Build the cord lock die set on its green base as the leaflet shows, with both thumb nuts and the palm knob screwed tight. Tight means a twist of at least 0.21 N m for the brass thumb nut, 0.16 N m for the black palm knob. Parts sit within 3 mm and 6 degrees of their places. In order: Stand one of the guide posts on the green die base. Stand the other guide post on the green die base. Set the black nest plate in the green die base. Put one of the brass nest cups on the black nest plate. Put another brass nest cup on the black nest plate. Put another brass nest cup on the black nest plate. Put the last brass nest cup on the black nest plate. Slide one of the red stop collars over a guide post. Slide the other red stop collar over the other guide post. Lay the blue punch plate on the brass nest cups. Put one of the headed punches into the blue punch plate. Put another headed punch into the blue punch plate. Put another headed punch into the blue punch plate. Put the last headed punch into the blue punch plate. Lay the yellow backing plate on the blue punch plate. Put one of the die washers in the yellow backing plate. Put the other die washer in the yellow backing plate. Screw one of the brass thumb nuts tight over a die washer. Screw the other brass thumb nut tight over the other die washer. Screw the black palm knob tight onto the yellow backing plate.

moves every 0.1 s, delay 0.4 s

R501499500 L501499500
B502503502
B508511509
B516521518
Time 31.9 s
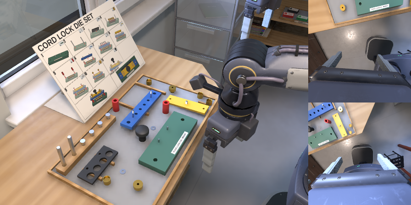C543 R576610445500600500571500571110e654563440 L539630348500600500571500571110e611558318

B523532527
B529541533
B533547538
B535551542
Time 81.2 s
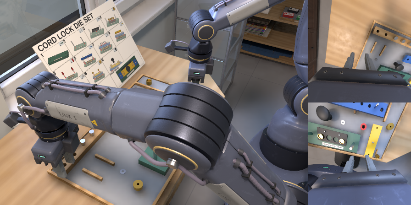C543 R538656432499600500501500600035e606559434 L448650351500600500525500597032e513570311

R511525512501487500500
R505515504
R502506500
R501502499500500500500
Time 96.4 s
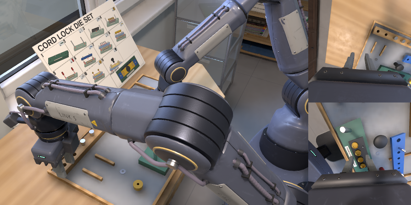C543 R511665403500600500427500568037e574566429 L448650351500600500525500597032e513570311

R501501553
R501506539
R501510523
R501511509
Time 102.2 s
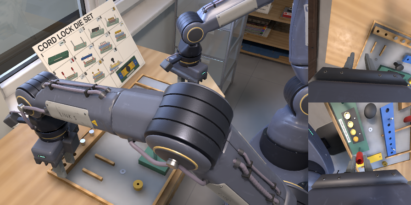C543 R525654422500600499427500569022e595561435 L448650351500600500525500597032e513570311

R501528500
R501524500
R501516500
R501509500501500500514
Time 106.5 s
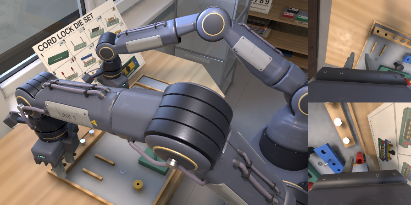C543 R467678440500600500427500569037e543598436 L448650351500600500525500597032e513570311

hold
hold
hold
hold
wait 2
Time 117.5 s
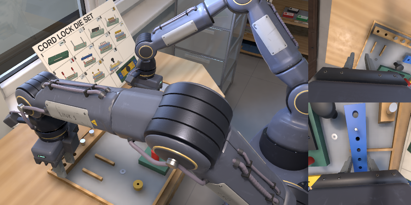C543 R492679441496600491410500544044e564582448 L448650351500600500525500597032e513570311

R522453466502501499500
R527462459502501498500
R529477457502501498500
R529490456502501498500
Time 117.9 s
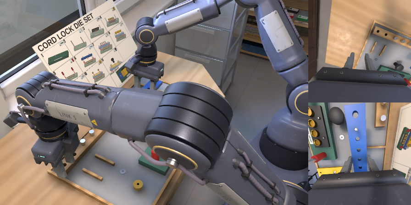C543 R494662437496600492411499545044e572574444 L448650351500600500525500597032e513570311

R529497456503501499500
R526500460503501499500
R520505470
R513509481500501499500
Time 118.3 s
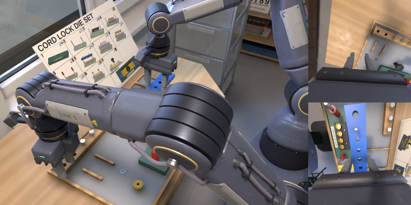C543 R505648421498600496411500546044e581565437 L448650351500600500525500597032e513570311

R507510491
R503509497
hold
R501501501
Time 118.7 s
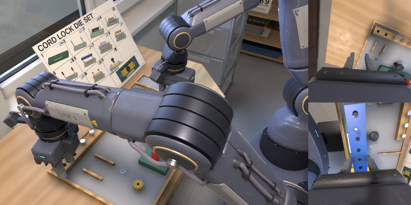C543 R515650406499600500412499547044e583563432 L448650351500600500525500597032e513570311

hold
hold
R501503500
R501507499
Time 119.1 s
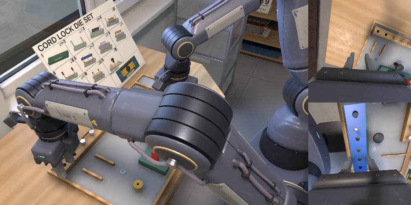C543 R516653404500600499412500548044e582563432 L448650351500600500525500597032e513570311

R500509499
R500508500
R501507500
R501505500
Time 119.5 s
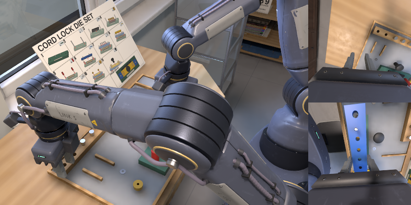C543 R516655404500600500412500548044e582563432 L448650351500600500525500597032e513570311

R501502500
hold
hold
R501501500
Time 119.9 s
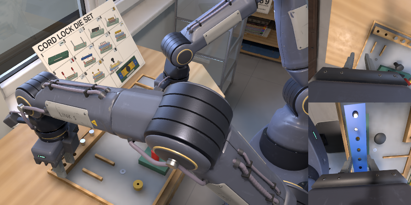C543 R515659404500600500412500548044e580564432 L448650351500600500525500597032e513570311

R501503500
R501508500
R501512500
R501515500
R501513500
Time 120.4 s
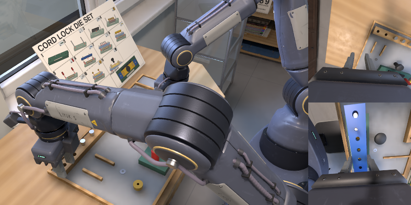C543 R515660404500600500412500548044e579564432 L448650351500600500525500597032e513570311

R501509500
R501505500
R501501500
hold
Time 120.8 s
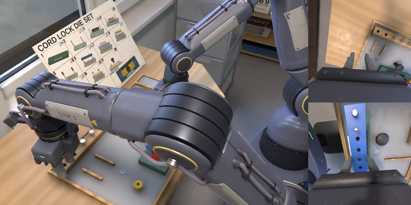C543 R515666404500600500412500548044e576566432 L448650351500600500525500597032e513570311

hold
R501501500500500500514
R501501500500500500510
hold
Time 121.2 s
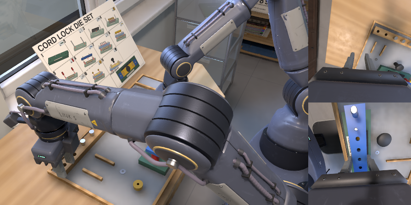C543 R515668404500600500412500548044e575566432 L448650351500600500525500597032e513570311

hold
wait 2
R501495500
R501488500
R499484500500500501475
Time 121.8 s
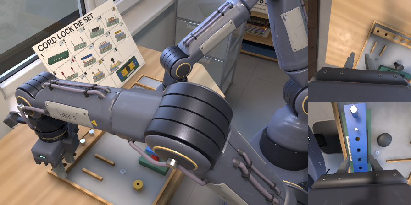C543 R515668404500600500412500548054e575566432 L448650351500600500525500597032e513570311

R497487501
R487491505
R470495511
R455499517
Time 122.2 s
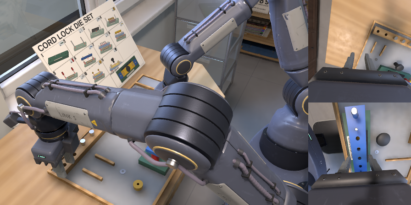C543 R515664404499600500412500548040e577565432 L448650351500600500525500597032e513570311

R445500520
R442500522
R440500522
R440501522
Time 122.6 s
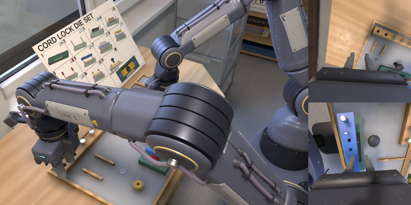C543 R503662408500600500412500548029e570569433 L448650351500600500525500597032e513570311

R442502521
R453508518
R468518512
R481521507
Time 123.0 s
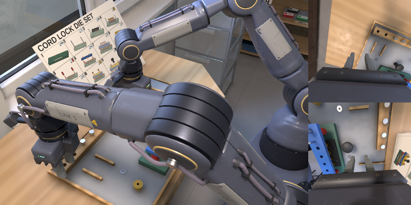C543 R478662418500600500412500548029e552583432 L448650351500600500525500597032e513570311

R493516503
R499508501
hold
R502500500500500500500
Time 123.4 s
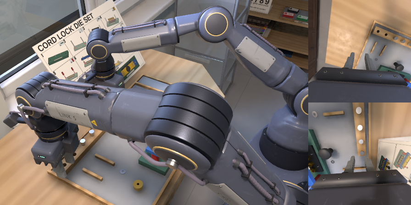C543 R462668423500600499412500548029e540598429 L448650351500600500525500597032e513570311

hold
hold
R501502501
R502505501
R502511501
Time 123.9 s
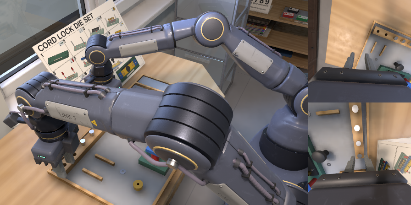C543 R462671423500600500412500548029e539599429 L448650351500600500525500597032e513570311

R502515501
R501514500
R501508500
hold
hold
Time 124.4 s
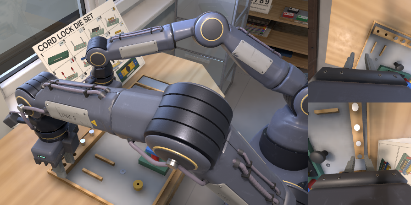C543 R462674424500600500412500548029e539600429 L448650351500600500525500597032e513570311

R501499500
R501500500500500500471
hold
hold
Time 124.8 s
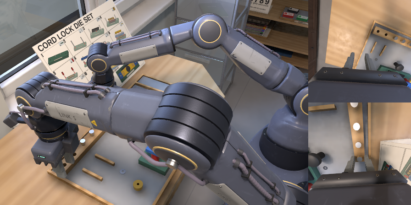C543 R462677424500600500412500548029e539601430 L448650351500600500525500597032e513570311

hold
hold
hold
hold
hold
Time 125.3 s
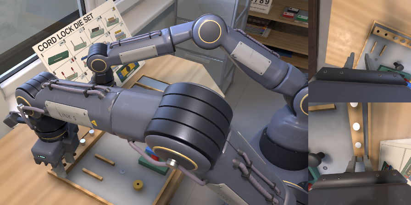C543 R462678424500600500412500548015e539601429 L448650351500600500525500597032e513570311

R501493500
R501485500
R501468500
R503454500
R509445499
R517446497
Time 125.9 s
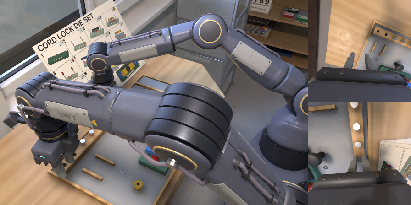C543 R462675424500600500412500548015e539600429 L448650351500600500525500597032e513570311

R533460493
R549477490e540460515
R558490488
R562497486
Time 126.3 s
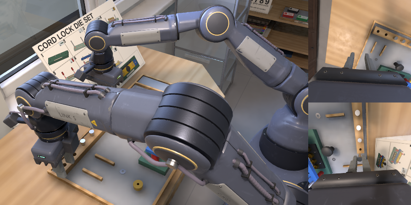C543 R465654423499600500412500548015e544591428 L448650351500600500525500597032e513570311

R563500485
R564500486
R561500487500499499500
R555501488
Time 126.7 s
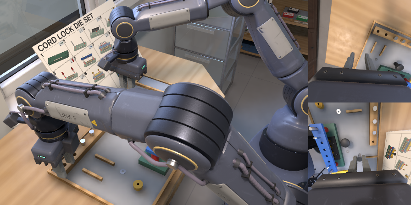C543 R487648418499600500412499548015e563574433 L448650351500600500525500597032e513570311

R540505491
R525510495
R512512498
R505509499
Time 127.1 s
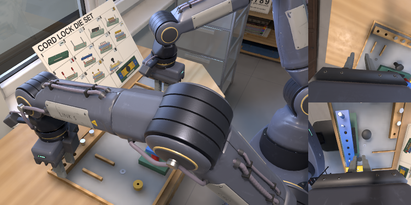C543 R513649412499600500412499547015e584564435 L448650351500600500525500597032e513570311

R501505499
hold
hold
R501499500
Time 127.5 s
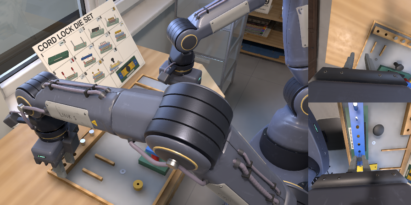C543 R519653411500600500412500547015e587563435 L448650351500600500525500597032e513570311

R501500500
R501503500
R500507500
R500509500
R501509500
R501508500
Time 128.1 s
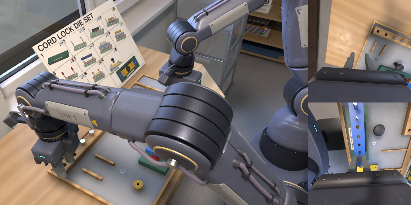C543 R519654411500600500412500547015e586563435 L448650351500600500525500597032e513570311

R501506500
R501503500
R501501500500500501500
hold
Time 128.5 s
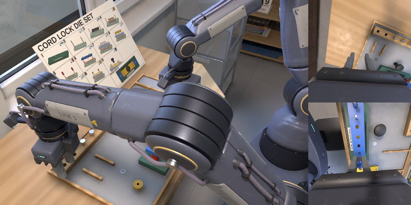C543 R519658411500600500412500547015e584563435 L448650351500600500525500597032e513570311

hold
R501501500
R501504500
R501510500
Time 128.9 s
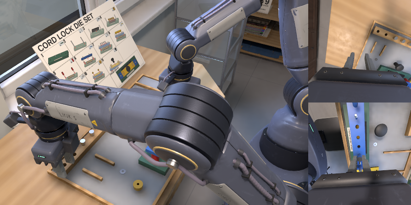C543 R519659411500600500412500547015e584564435 L448650351500600500525500597032e513570311

R501513500
R501511500
R501507500500500500514
R501503500500500500512
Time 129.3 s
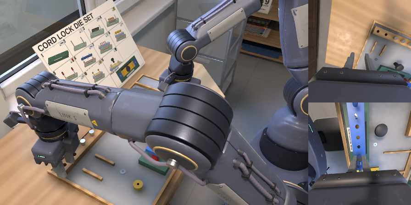C543 R519660411499600500412499547015e583564435 L448650351500600500525500597032e513570311

hold
hold
hold
hold
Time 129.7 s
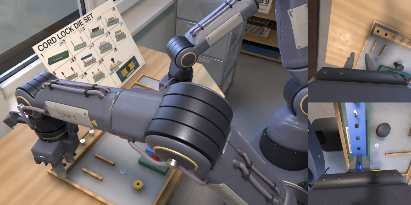C543 R519665411500600500412500547015e581565435 L448650351500600500525500597032e513570311

hold
hold
R501493500 L501499505500500500497
R501484500 L501499513
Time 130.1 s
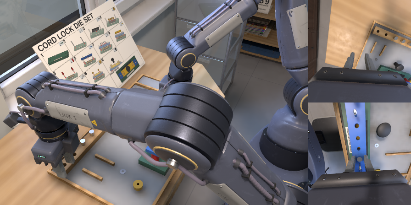C543 R519665411500600500412500547027e581565435 L448650351500600500525500597032e513570311

R501471501 L500499529
R503463504500501500500 L498500545
R507470514500504500500 L498506557
R513483527500507500500 L497514562
R520493543500511500500 L497526562e479528542
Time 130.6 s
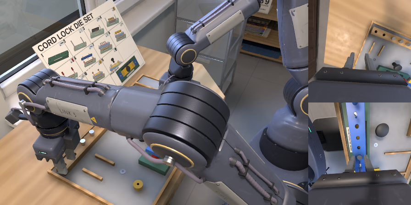C543 R519658411500600500412500547027e585563435 L448650357500600500525500597029e511571315

R524498553500514500500 L498535555e481531539
R527499558500515500500 L499537541
R527500559500516499500 L499533526
R527500559500516499500 L499522511
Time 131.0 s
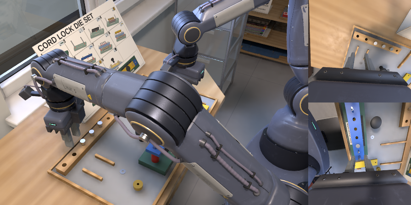C543 R524650422499600500417499556027e595561436 L446656383501600499525500597029e503580331

R527500558500515500500 L500512502
R526499556501515500500
R523499549501513500500
R515500533500509500500
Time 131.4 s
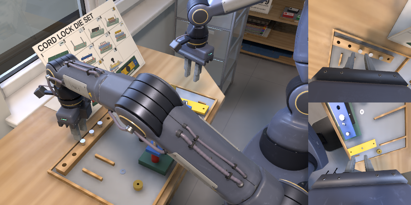C543 R535650447500600499432500573027e607560438 L446669395501600499525500597029e498589341

R509500519500505500500
R503499507
hold
hold
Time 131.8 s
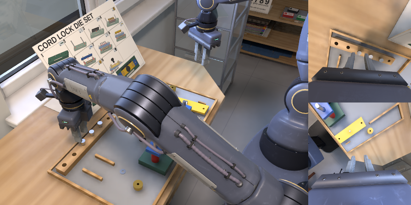C543 R544650468499600499447500585027e611561439 L446671395500600500525500597029e498590341

hold
hold
hold
R500499498
R500499497
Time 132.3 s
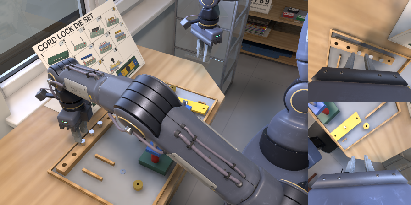C543 R545650470499600499448500585027e611561439 L446671395500600500525500597029e498590341

hold
hold
hold
L501502499
L501506499
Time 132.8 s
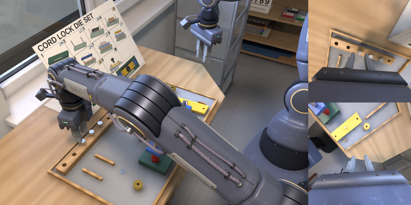C543 R544650469499600499448500585027e611561439 L446671395500600500525500597029e498590341

L500512499
L500515499
L500512499
L501507499
L501503499
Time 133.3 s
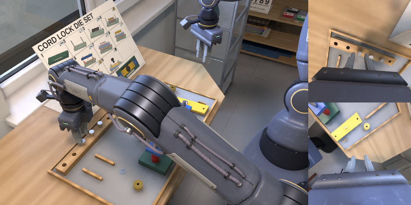C543 R544650469499600499448500585027e611561439 L446673395500600500525500597029e498590342

L501501499
hold
L501500499500500500471
hold
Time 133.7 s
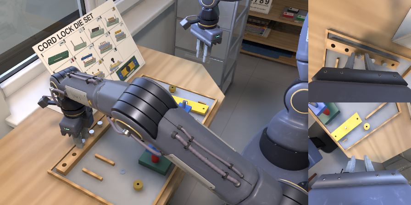C543 R544650469499600499448500585027e611561439 L446677395500600500525500597029e497592342

hold
hold
hold
hold
hold
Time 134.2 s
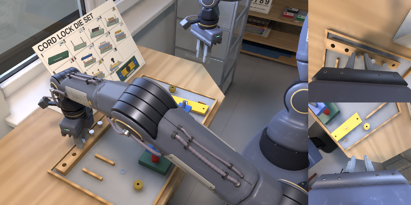C543 R544650469499600499448500585027e611561439 L446678395500600500525500597015e497592342

hold
L501493500
L501485500
L500468500
L501452499
L508442499501497500500
L518445498500493500500
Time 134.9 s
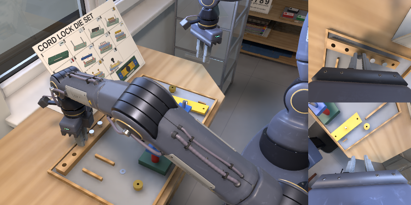C543 R544650469499600499448500585027e611561439 L446675395500600500525500597015e497591342

L535460497500485500500
L550477496500479500500
L561489496500475500500
L564496496500473500500
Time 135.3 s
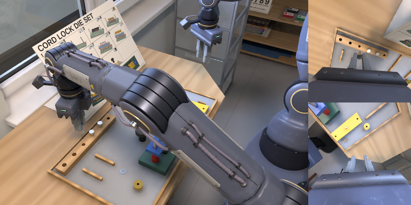C543 R544650469499600499448500585027e611561439 L449654395500600500520500598015e503582339

L563500495500473499500
L563500495500473499500e528480484
L565499495500472499500e527483484
L560499495500474500500
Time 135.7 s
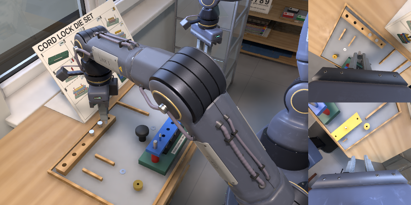C543 R545650469499600499448500585027e610561439 L473648394499600500485500599015e518568332

L547500496500480500500
L531501497500487499500
L516506499500493499500
L506511500
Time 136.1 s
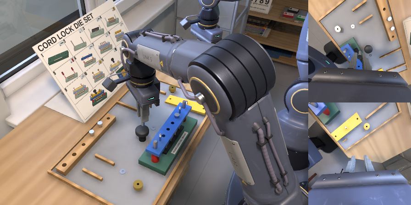C543 R544650469499600499448500585027e610561439 L499648392499600500448499586015e530561325

L501513499500499500500
L500510499
L501506499
hold
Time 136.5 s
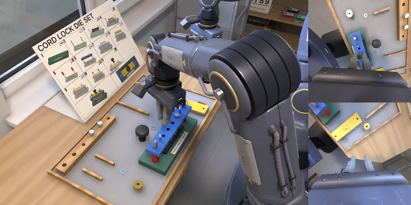C543 R544650469499600499448500585027e610561439 L508651391500600500438500578015e533559325

L500499499
hold
hold
hold
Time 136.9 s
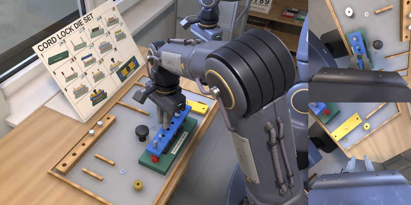C543 R544650469499600499448500585027e610561439 L508654391500600500438500578015e532560326

L501503499
L501508499
L501509498
L500508499
L500507499
L501506499
L501503499
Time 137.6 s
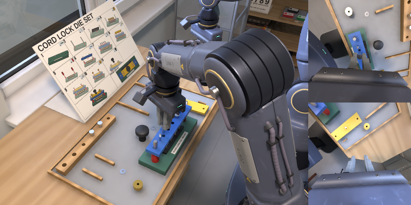C543 R544650469499600499448500585027e610561439 L508656391500600500438500578015e532560327

hold
hold
L500502499
L500505499
